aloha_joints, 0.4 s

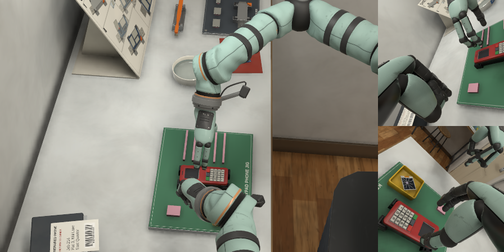R joints 82 54 -67 99 125 -68 -16, 495 -61 108, 0 0 -100, 1 100 0, 52, tips 12 7 105, 18 72 105, 4 72 106. L joints 90 73 -80 128 65 -49 68, 490 104 143, 16 -13 -98, -76 62 -21, 0, tips 18 -37 68, 15 -38 104, 5 -37 63. Torso joints 206. Base. Camera 343 795 1185, 14 -65 -75, -97 -23 1
[1.575, 1.281, -1.401, 2.226, 1.143, -0.854, 1.187, 0.00, 0.018, -0.037, 0.068, 0.015, -0.038, 0.104, 0.005, -0.037, 0.063, 1.439, 0.946, -1.167, 1.719, 2.175, -1.179, -0.277, 0.65, 0.012, 0.007, 0.105, 0.018, 0.072, 0.105, 0.004, 0.072, 0.106, 0.206, 0.000, 0.000, 0.000]

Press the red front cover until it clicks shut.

[1.576, 1.282, -1.400, 2.227, 1.145, -0.855, 1.187, 0.00, 0.018, -0.037, 0.068, 0.015, -0.040, 0.104, 0.005, -0.037, 0.063, 1.447, 1.184, -1.183, 1.924, 2.077, -1.063, -0.045, 0.65, 0.012, 0.007, 0.105, 0.018, 0.072, 0.105, 0.004, 0.072, 0.106, 0.205, 0.000, 0.000, 0.000]
